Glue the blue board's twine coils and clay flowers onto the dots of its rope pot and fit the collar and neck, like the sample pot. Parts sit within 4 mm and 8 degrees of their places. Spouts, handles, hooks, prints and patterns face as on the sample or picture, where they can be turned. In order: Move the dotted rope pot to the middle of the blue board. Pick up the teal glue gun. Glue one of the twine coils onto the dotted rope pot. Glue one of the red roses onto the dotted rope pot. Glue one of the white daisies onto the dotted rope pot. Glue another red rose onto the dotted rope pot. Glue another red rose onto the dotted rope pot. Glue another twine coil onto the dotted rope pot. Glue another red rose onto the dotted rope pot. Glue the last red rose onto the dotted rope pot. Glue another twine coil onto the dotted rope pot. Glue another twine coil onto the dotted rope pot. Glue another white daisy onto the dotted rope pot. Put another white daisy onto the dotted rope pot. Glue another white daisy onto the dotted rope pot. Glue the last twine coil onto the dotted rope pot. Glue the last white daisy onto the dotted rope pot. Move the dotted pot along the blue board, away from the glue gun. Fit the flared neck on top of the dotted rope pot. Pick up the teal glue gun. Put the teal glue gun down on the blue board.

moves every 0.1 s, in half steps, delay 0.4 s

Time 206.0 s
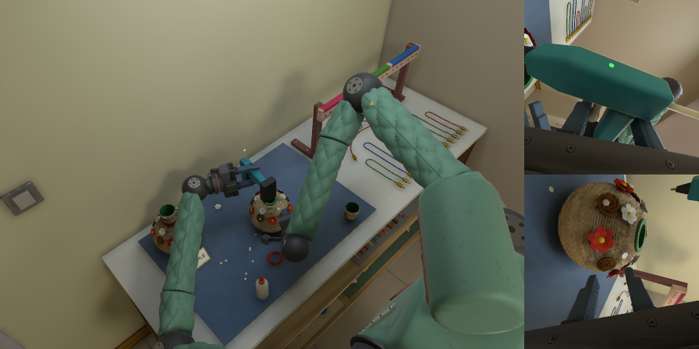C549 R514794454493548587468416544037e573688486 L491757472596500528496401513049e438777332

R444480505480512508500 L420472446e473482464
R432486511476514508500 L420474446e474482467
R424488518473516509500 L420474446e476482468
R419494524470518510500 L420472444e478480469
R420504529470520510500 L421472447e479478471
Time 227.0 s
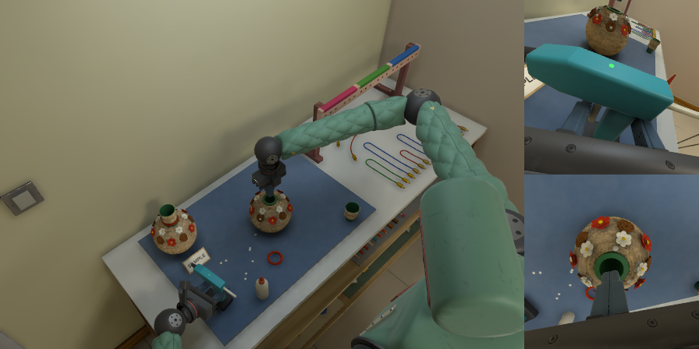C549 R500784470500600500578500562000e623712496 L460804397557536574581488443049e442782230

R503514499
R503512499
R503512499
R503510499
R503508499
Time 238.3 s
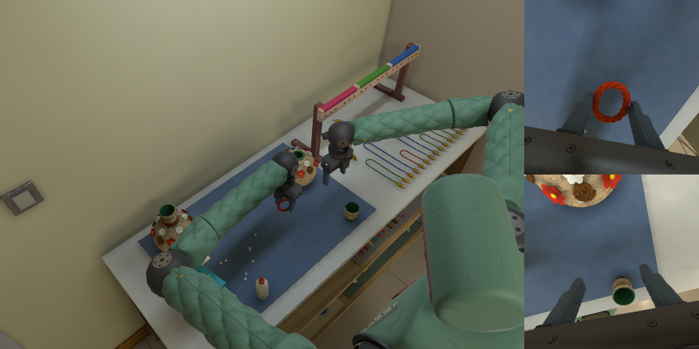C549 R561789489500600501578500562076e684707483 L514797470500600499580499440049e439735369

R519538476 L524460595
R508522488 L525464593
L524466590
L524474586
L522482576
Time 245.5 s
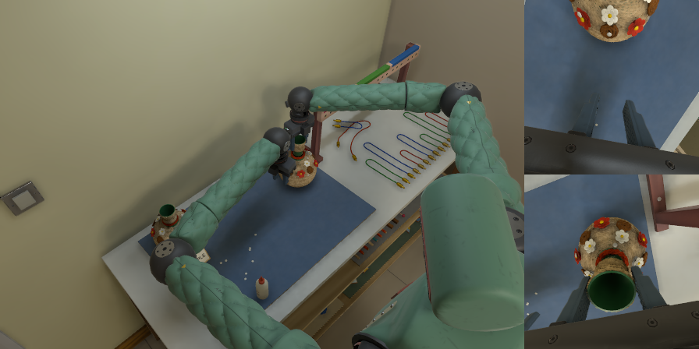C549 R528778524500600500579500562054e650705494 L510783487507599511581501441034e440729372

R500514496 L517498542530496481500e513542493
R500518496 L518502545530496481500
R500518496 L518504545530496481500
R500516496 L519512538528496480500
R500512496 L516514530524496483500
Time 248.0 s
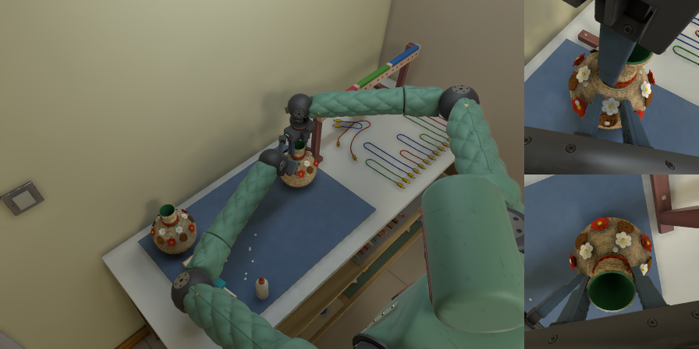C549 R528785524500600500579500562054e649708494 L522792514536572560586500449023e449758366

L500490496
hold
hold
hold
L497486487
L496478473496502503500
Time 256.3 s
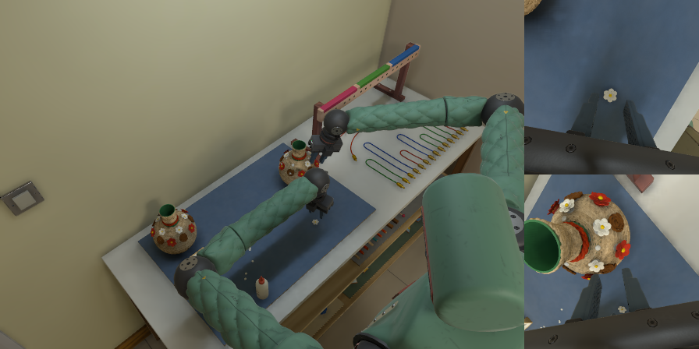C549 R545787512475596509596523518030e680710485 L543813469508599511580500440035e451751372

R507494535506536505500e489510504
R497496537505536507500e480512508
R488498537505536507500e471512512
R481498533505534507500e462510517
R475498528506534505500e457514519
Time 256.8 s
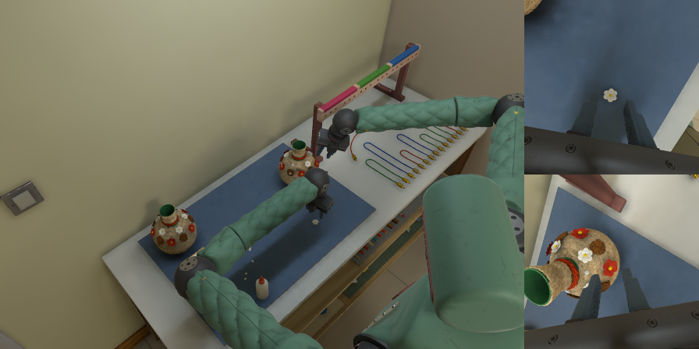C549 R551786520474594521595528489030e686708482 L543813469508599511580500440035e450751372

R475502523506532505500e455520518
R476504517504530504500e458516517
R481504511504524504500
R484504505503518504500
R487508498502510501500
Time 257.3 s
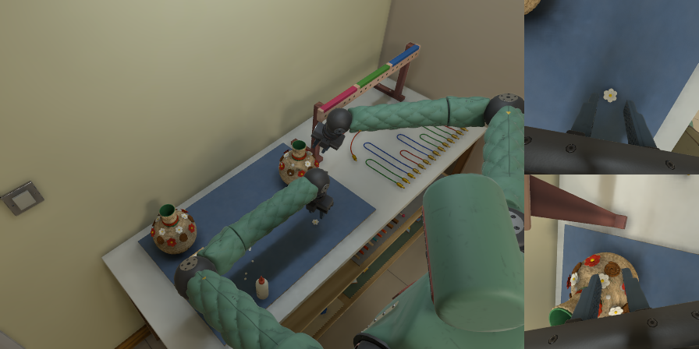C549 R548787528477592532587534464030e682710484 L543813469508599511580500440035e451751372

R486516493
R487516491
R488512492502498501497
R494506495502498501496
R497500496500500500500
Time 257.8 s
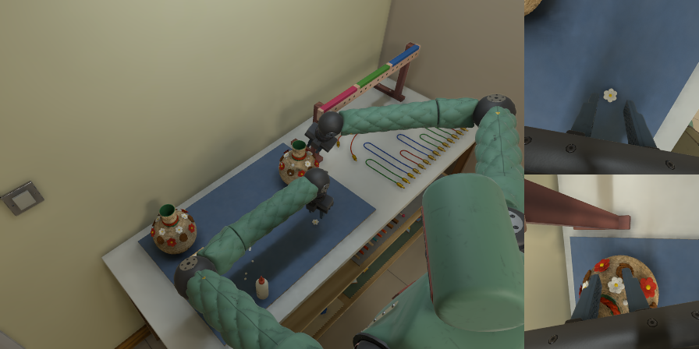C549 R543789531481590538577538449030e675712486 L543813469508599511580500440035e451751372

R497498496500500500497
hold
R499496497
R499494497
hold
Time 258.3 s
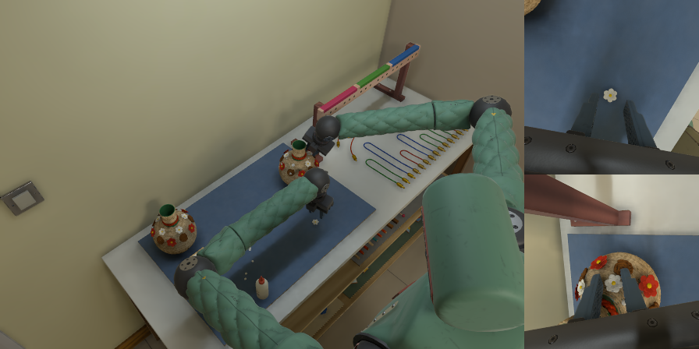C549 R541792531481590538577538449023e673714487 L543813469508599511580500440035e451751372

R497492496
hold
hold
hold
R502496496 L496482491504500497540
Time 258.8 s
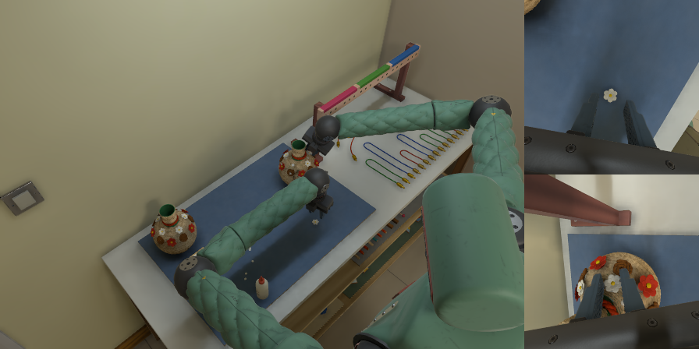C549 R541792531481590539578538450023e673714487 L543813469508599511580500440035e451751372

R502498496500500500506 L491468482504500496540
R500498496 L481450466508500493538
L476440454511500492500
L463432441514500489500
R501494498 L457430434515500488500
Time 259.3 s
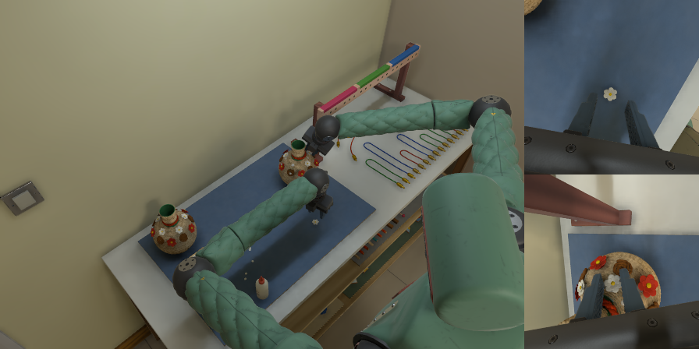C549 R541792531481590539578538450023e673714487 L542811469509599513580500440050e450751371

R504490500 L453430429515500488500e430490416
R508486502 L451432428515500488500e432488412
R512482504499498497500 L448434425515500488500e435490402
R509480504496496494500 L445440423515500488500e438494393
R500476509493492487500 L442442424516502486500
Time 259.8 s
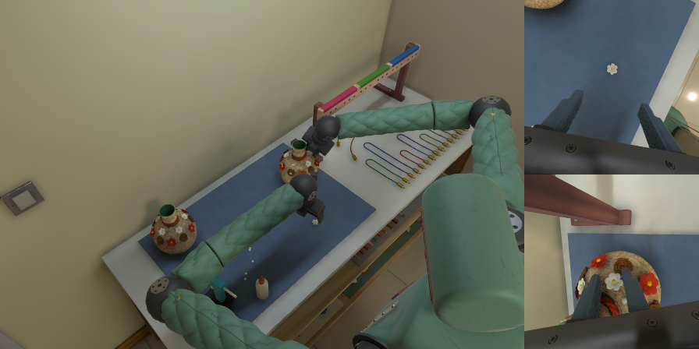C549 R541792531481590538578538450029e673714487 L534795456518596524580500440078e435749357

R491478513489486481500 L438448424516502486500
R480482521486482475500 L433450424517500488500
R473486522484482474500 L433456424517500488500
R467492521483482471500 L429460422515500488500
R465494521483480471500 L428464421515500488500e470480355
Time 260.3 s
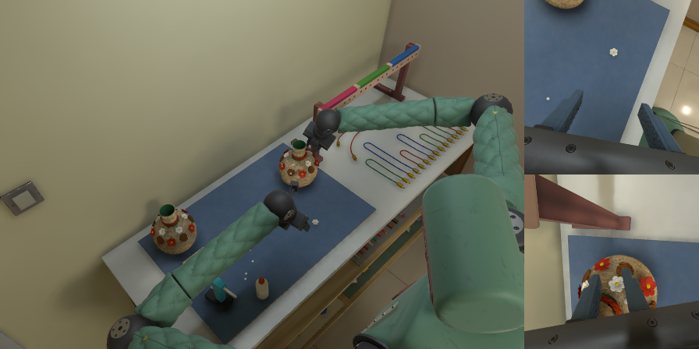C549 R542788533485593534582531452029e673712487 L520780437528589537580499440078e418746330

R464496518485480472500 L427472423515500488500e476476351
R466496519484480474500 L422478423515500488500e484474344
R467498512486482475500 L422486427515500488500e497478351
R470504510487484478500 L421494427517500488500e506472351
R479510501489488481500 L419504430518502487500e514470357
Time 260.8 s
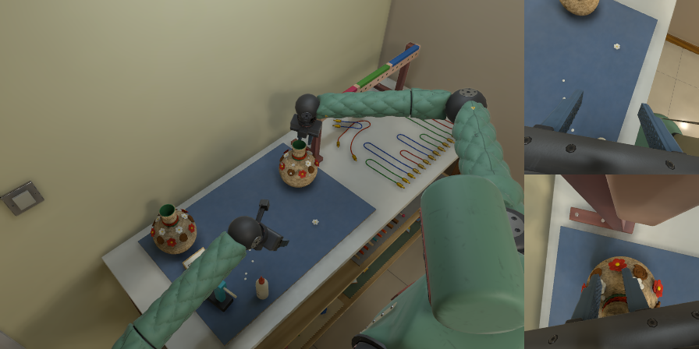C549 R534786539503598519593504465029e656710493 L502770417537579549580500440078e408743294

R490510497493492487500 L416512431516502486500e521468365
R496512489496494494500 L416520435515500488500e525472378
R501516485 L417530438517500488500e529476394
R504518484 L422542445517500488500
R504514488500502500497 L422552450517500488500
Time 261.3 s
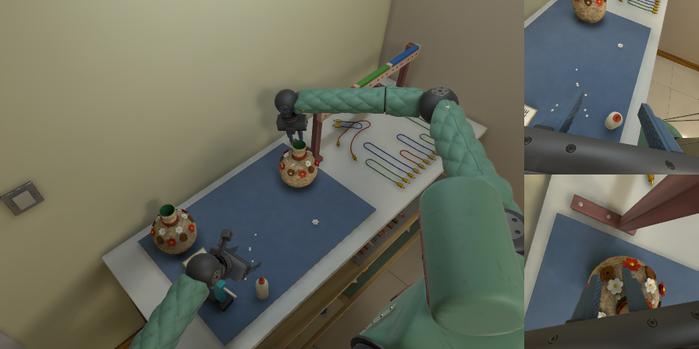C549 R527788542521597509596482479029e636711496 L481769399546566559579500439078e407735254

R504510493 L427562459515500488500
R502504496500500500500 L434570467515500488500
R501500498500500500497 L445576479514500489500
L462574492513500491500
L482564509513500493500
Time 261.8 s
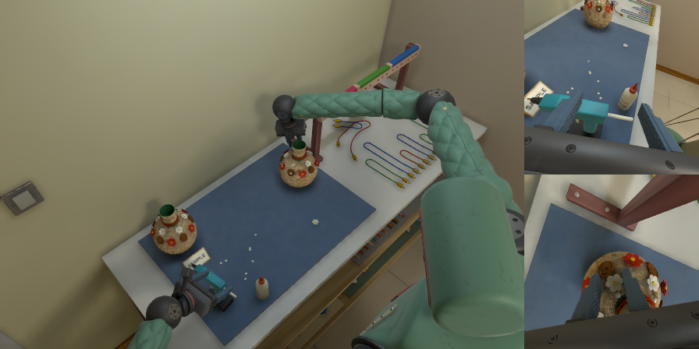C549 R527792539522597508596480480029e633712496 L460779384552552568580500439078e415728225

R503496499 L500548518510500494500e504554529
L508526515e500536527
R503494499
hold
hold
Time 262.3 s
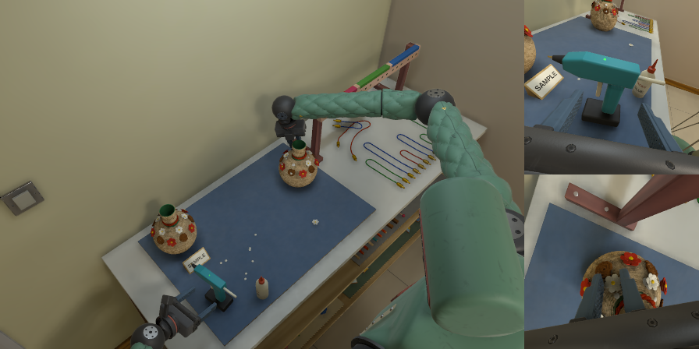C549 R527792538523597508596479480024e633712496 L449797382556539573579500439078e420738220

hold
hold
hold
hold
L503498499
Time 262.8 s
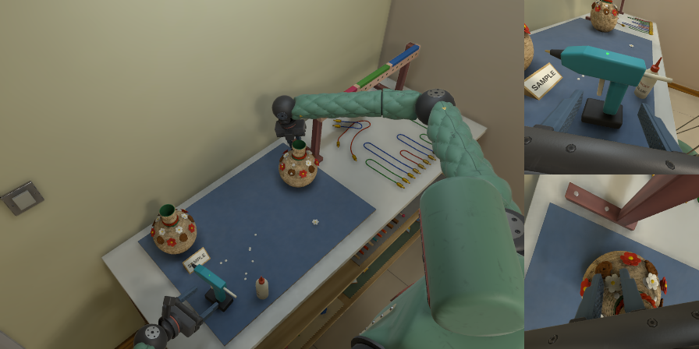C549 R527792538523597508596479480024e633712496 L450800384557537574579499439078e421741222

L504498500
hold
hold
hold
R501494498
R501492498
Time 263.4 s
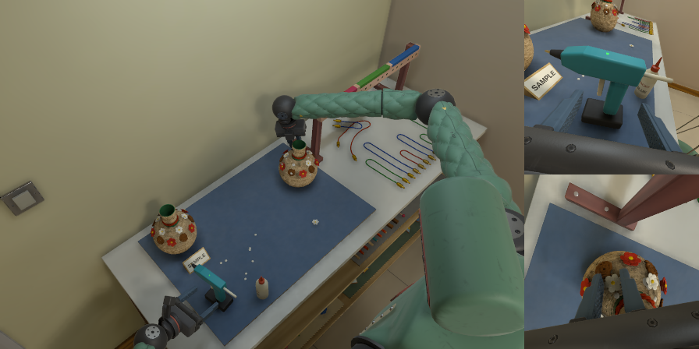C549 R527792538523597508596479480024e634712496 L450800384557537574579500439078e421741222

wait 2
R503496499500500500497
R503498499
hold
R503500499500500500497
hold
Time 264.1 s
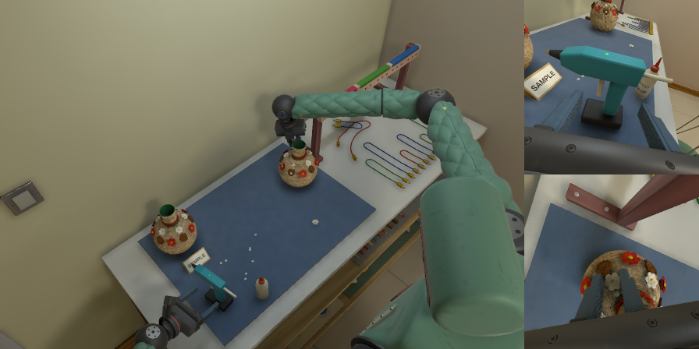C549 R527791538522597508596479480023e633712496 L450800384557537574579500439078e420741222

R503500499500500500497
hold
R503498499500500500497
hold
hold
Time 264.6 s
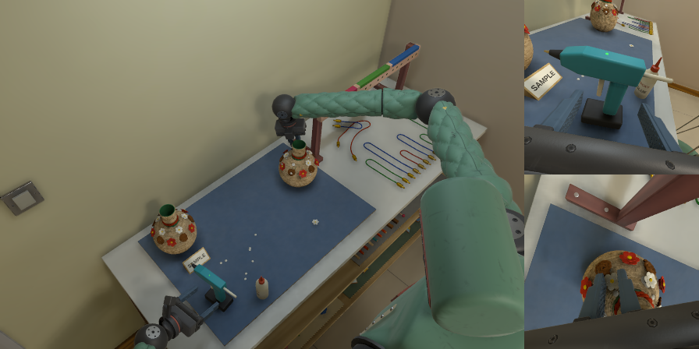C549 R527791538523597508596479480018e633712496 L450800384557537574579500439078e420741222

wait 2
L509502509
L519508521
L531516536
L538520544
L537520543
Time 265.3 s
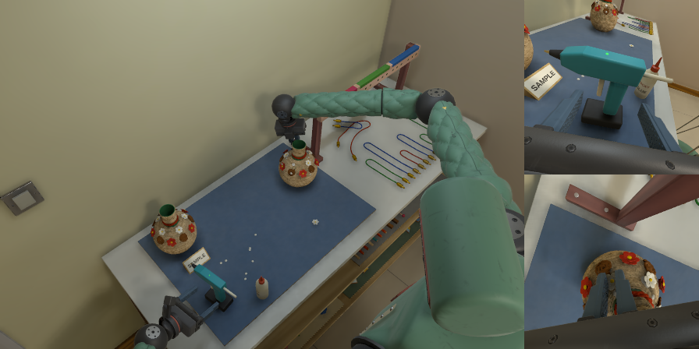C549 R527791539523597508596479480012e633712496 L450800384557537574579500439078e420741222

L531514536e492528547
L525510526
L514504516
L508502506
hold
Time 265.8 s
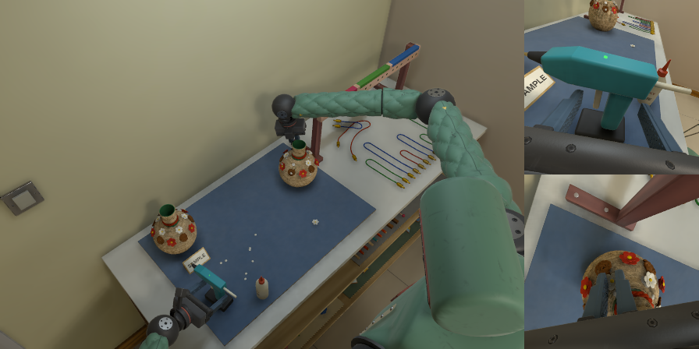C549 R527791539523597508596479480012e633712496 L456804392557537574579500439078e420749230

hold
L503498499500500500467
hold
hold
hold
L501496498
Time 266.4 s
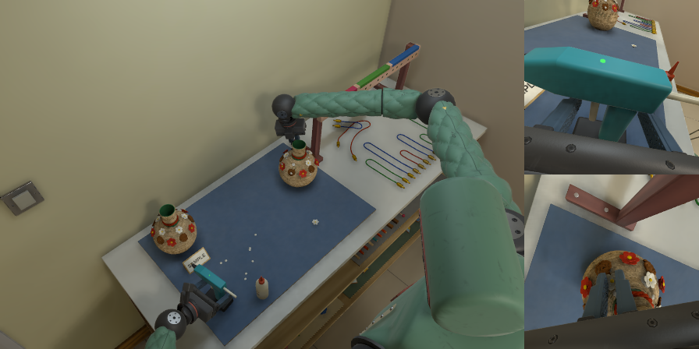C549 R527791539523597508596479480012e633712496 L460806397557537574579500439078e419751235

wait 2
L503492499
L503486499
L502476501
L500468500
L501464498
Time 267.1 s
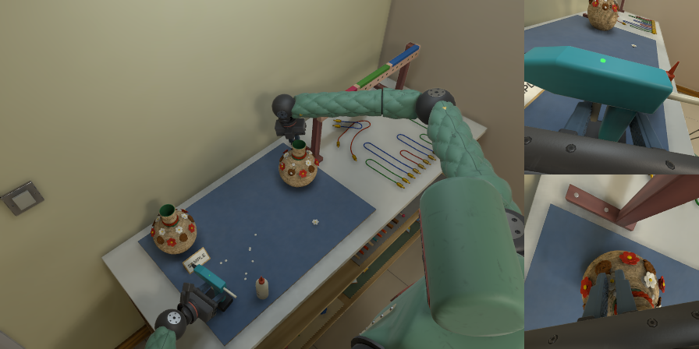C549 R527791539523597508596479480012e633712496 L460806397557537574579499439046e419751235

L502468496
L501478498
hold
hold
L503496499
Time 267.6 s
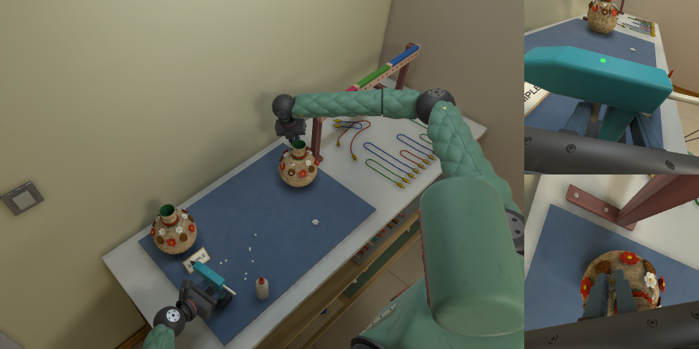C549 R527791539523597508596479480012e633712496 L460801397557537574579499439046e418748234

hold
R502496501
R501492503500500500519
R501486507 L504486502497500496500
R500482509 L505476507493500492500
R498482508500496500500 L512462517488500485500
R497484505498490499500 L516456526484500479500e481494546
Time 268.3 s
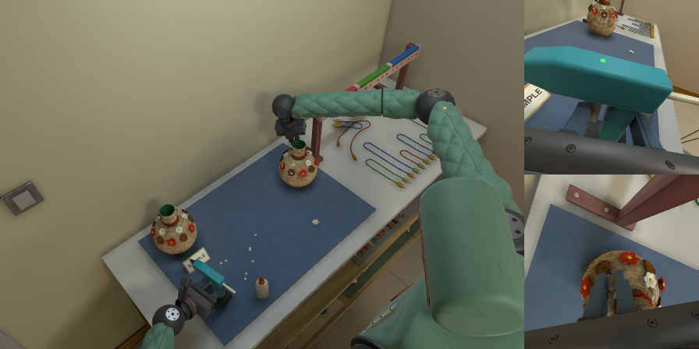C549 R527791539523597508596479480012e633712496 L460799397557537574579499439046e418747234

R496486503498480499500 L521448538479500474500
R493486501496472498500 L526448547479500471500
R488486496495466497500 L531450554477502470500
R483488489494464499500 L529456553477500470500
R481492484494462499500 L530458555477500470500e486508582
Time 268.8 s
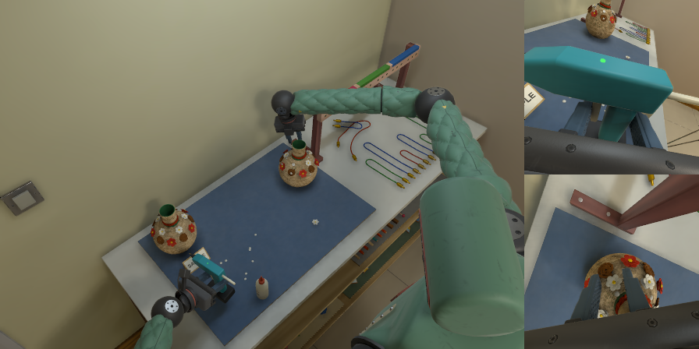C549 R526788541523597508596479483031e633710496 L462793400560537571579486440046e415745238

R481494484495462497500 L533458555478500469500e487508583
R482496482495462497500 L532458556478500469500
R482498482495462497500 L531462558477500470500
R484496483495462497500 L531460558477500470500
R482496482495462497500 L533460559477498470500
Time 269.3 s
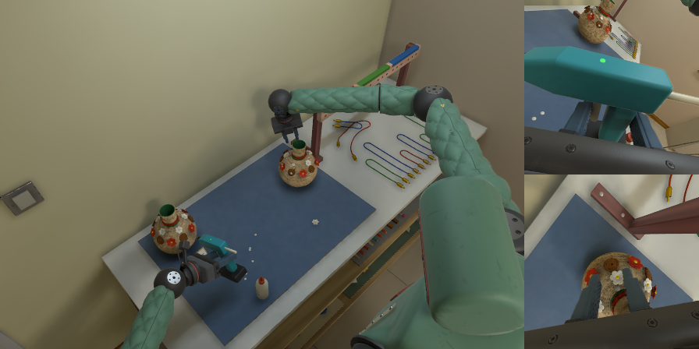C549 R522785540522597510597477513031e631709496 L468782413570534563571455446046e411745254

R483498480495462497500 L534464557478498469500e501510583
R483500480495462497500 L532464556478500469500
R483500480495462497500 L532464556477500470500
R483500480495462497500 L533464559477500470500e515528581
R486502479495462497500 L533466559477500470500e523542579
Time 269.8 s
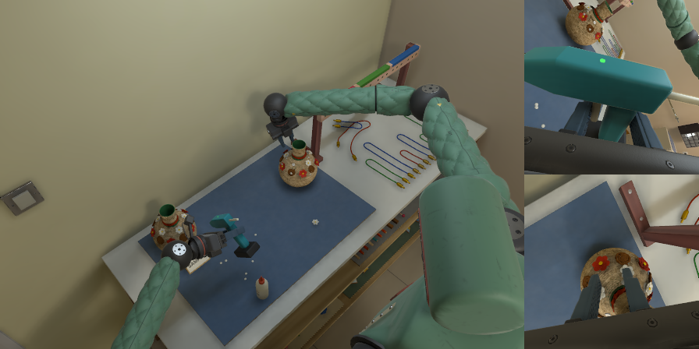C549 R518785536520597513586476545031e628708497 L476772429578526557554427459046e409747273

R488504480493462496500 L533466559478500469500e533554577
R491506482494464499500 L531468558478498469500e537554574
R495506484494468499500 L533470559478498469500e540554576
R500508487496476498500 L533478555479500471500e541556570
R501506489498482499497 L529484550481500475500e544554564
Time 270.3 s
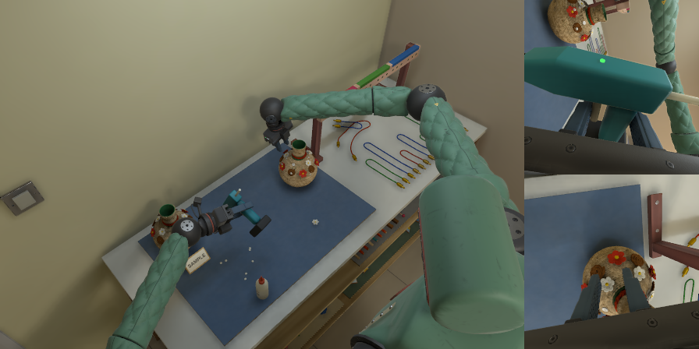C549 R513786531518597514565477573031e626708497 L485764444584515552532408476045e411751292

R506510492498490499496 L521492538485500481500e536540549
R513514493 L514494525489500486500e526524538
R514514494500500500503 L506496510496498491500e513512522
R512510495 Le507508513
L500496496
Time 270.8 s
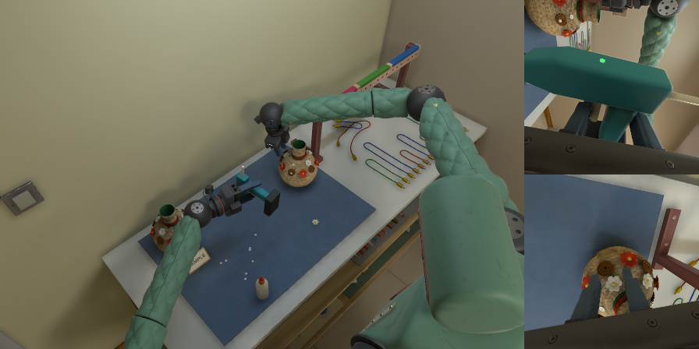C549 R512789528516598514544480588027e626709497 L492758460586503551507400495045e419763308

R502500496 L499494497500500500500
R501498498500500500497
hold
hold
R502496496500500500497
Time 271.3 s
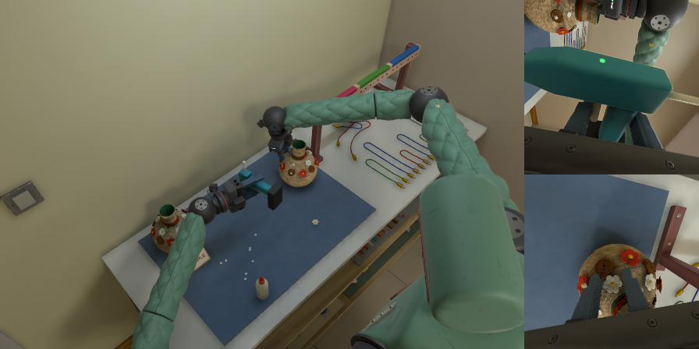C549 R515793527516598514542480588030e628710496 L494758463586500551500400500045e422766311

hold
R501496498500500500497 L500496496
hold
hold
R499498497503500499496
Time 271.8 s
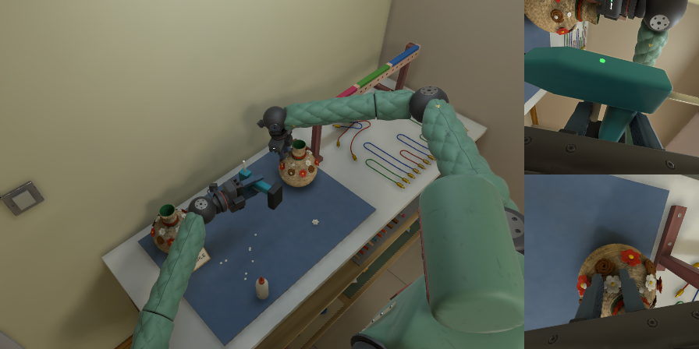C549 R515793528516598514542481588024e628710496 L494758464586500551500400501045e422766311

R499496497503500499509
hold
R499496497500500500500
R499494497
R499494497500500500509
R499492497500500500509
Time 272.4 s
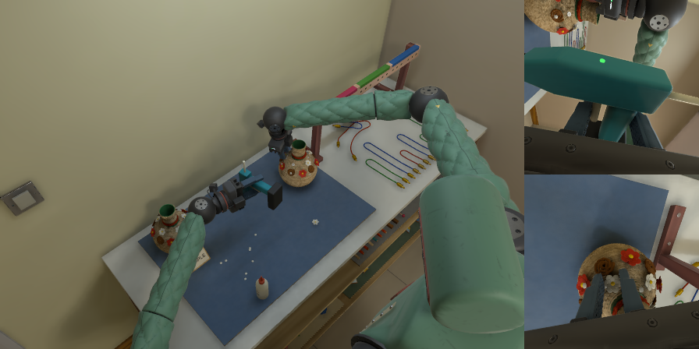C549 R515793527516598515543480588022e628710496 L494758463586500551500400501045e422766311

R501492498500500500509
R499492497502500501509
R500492496502498501509
R500492496501498498509
R501492498501500498509
R499492497500500500509
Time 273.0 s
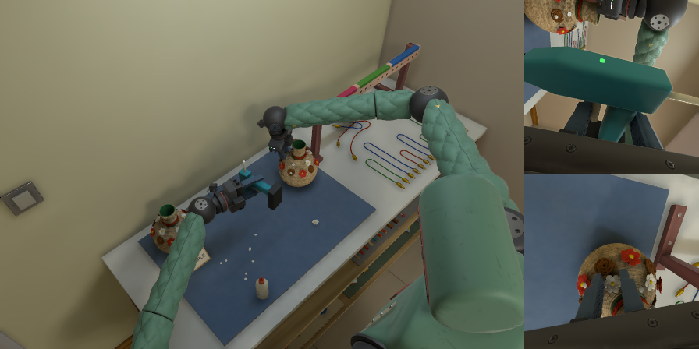C549 R515793528516598514543481588023e628710496 L494758463586500551500400501045e422766311

R499492497500500500509
R499494497500500500509
R499494497500500500509
R500492496501500498509 L500496496
R500492496503500499509
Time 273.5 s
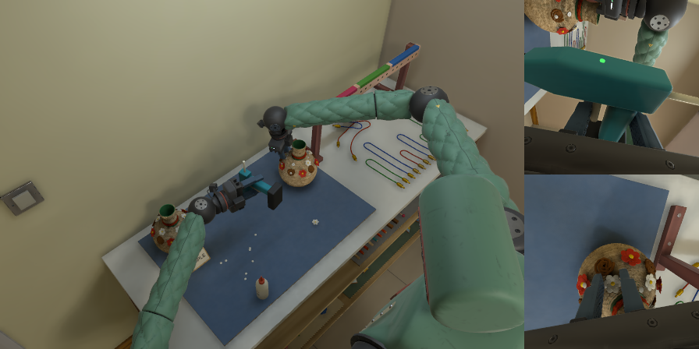C549 R515793528515598514542481589023e629710496 L494758463586500551500400501045e422766311

R499492497502500501509 L498496495
R501494498500500500509
R501494498500500500509
R500494496500500500509
R500494496500500500509
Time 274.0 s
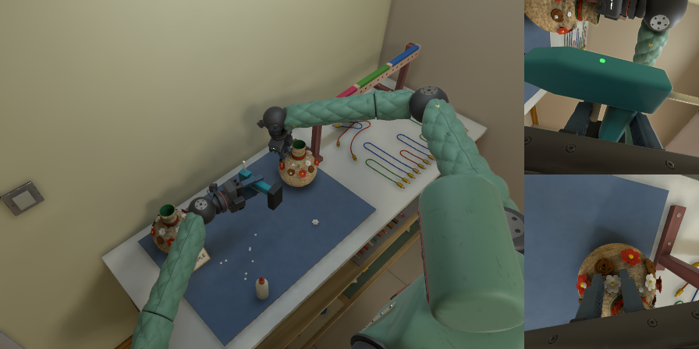C549 R515793527516598515542480588023e628710496 L494758463586500551500400501045e422766311

R499494497501500498509
R499494497501500498509
R500494496500500500509
R502492496500500500509
R502492496500500500509
R499494497500500500509
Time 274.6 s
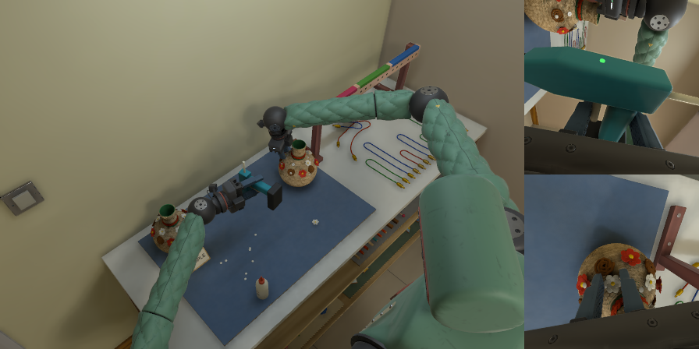C549 R515793528516598514542480588023e628710496 L494758463586500551500400501045e422766311

R499494497500500500509
R499496497500500500509
R499498497500500500517
hold
R502498496
hold
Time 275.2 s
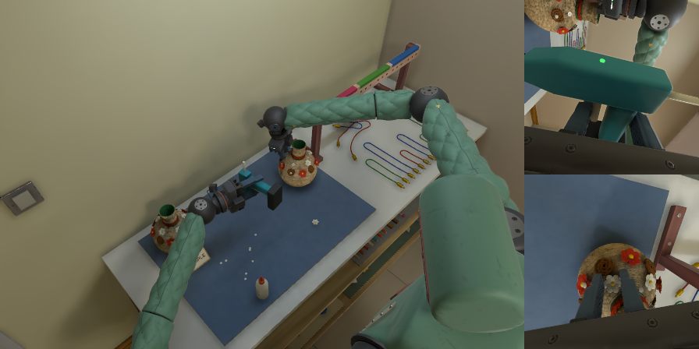C549 R515793528516598514542481588023e628710496 L494758463586500551500400501045e422766311

hold
R499496497
R499494497
R496490498
R493486496
R487482491500502500500
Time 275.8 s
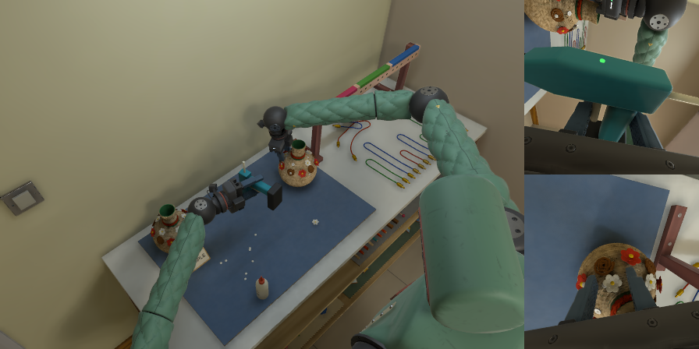C549 R515793528516598514542481589040e628710496 L494758463586500551500400501045e422766311

R481478484498504499500
R473478464496506496500
R468480444492510494500
R467486419487514494500
R472494403486516493497e448512496
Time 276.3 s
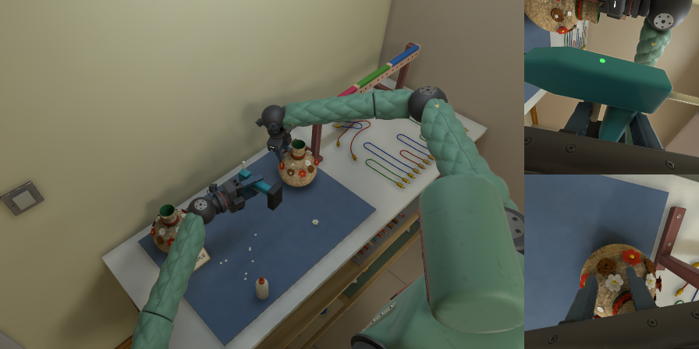C549 R513791527516598513543481588040e627710496 L494758463586500551500400501045e422766311

R485504392486516493500e457516496
R498510392486516493500e470520496
R516520396484518492497
R529526398484518492500
R546532409484516492500
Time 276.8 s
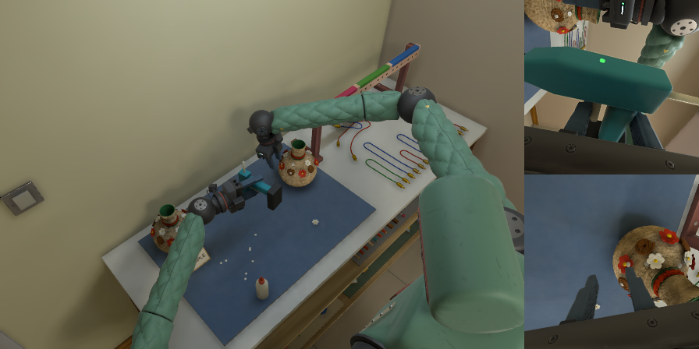C549 R506788509522598502552486585037e619710496 L494758463586500551500400501045e422766311

R557534417484516492500 L501496498
R570536428484518492500
R579538437486518493500
R582538447485516495503e555524494
R585538455486516493500
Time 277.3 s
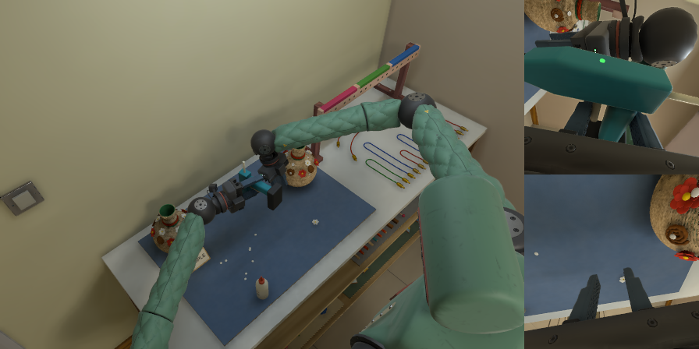C549 R512795484528595486563493578034e620715496 L494758463586500551500400500045e422766311

R581540467486516493500
R574544472486514493497
R556540481487512494500
R538534488491508496500
R519522494496506498500
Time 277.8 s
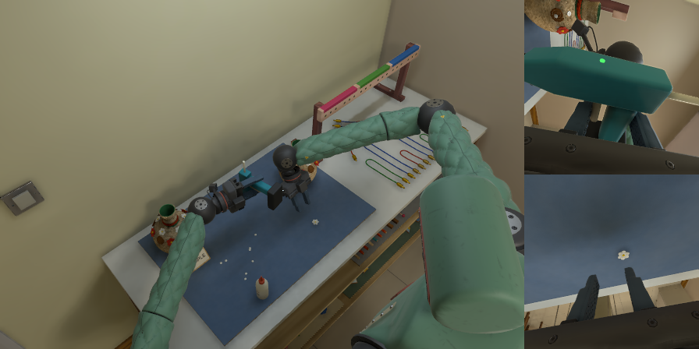C549 R533806470530591470573498568037e636721494 L494758463586500551500400501045e422766311

hold
hold
R499496497500500500503
hold
R501504498
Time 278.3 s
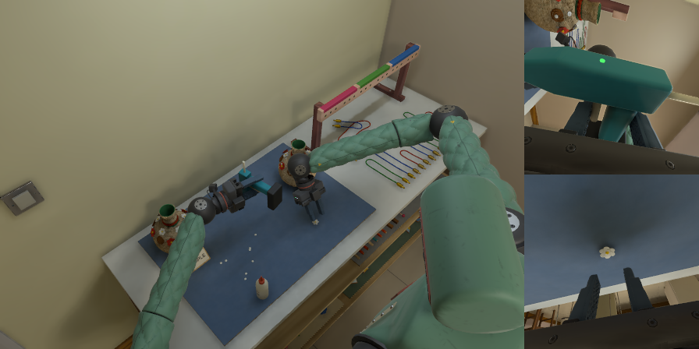C549 R543815467530587460579501561034e647726492 L494758463586500551500400501045e422766311

R501532498500500500497
R499552497
R499546497
R498524499501500498497
R501508498
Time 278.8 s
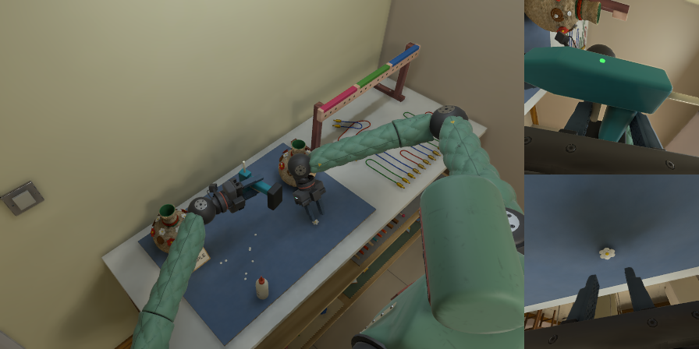C549 R544816467530587460579501561037e647726492 L494758463586500551500400501045e422766311

hold
hold
R499496497502498501497
R499496497502500501496
R499496497500500500500
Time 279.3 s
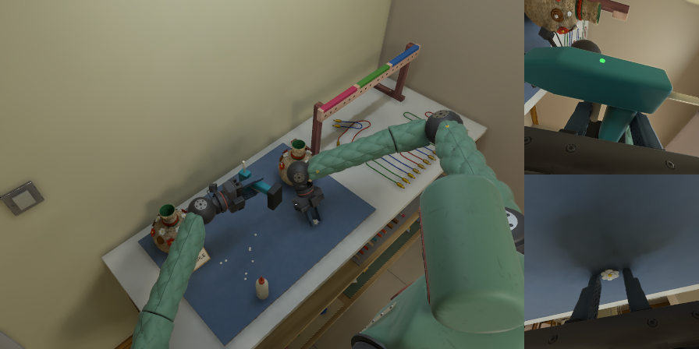C549 R543825467531586460579500561031e644730491 L494758463586500551500400501045e422766311

R499498497500500500497
hold
R502496496500500500497
hold
R501496498
